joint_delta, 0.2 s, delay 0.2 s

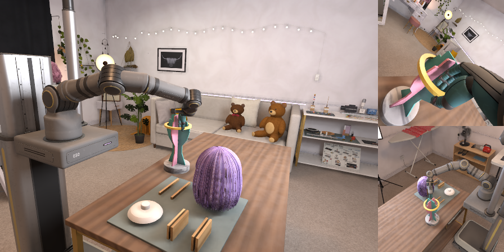R joints 1 67 59 65 -3 69 -91, 412 355 244, -16 16 -98, -58 78 22, 23, tips 9 22 104, 17 58 106, 4 58 105. Torso joints 584. Base. Camera 874 -575 522, -40 88 -25, 90 42 5

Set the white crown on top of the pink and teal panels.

R513465514501512528518525t504487500i500512500m500512500 B500500500
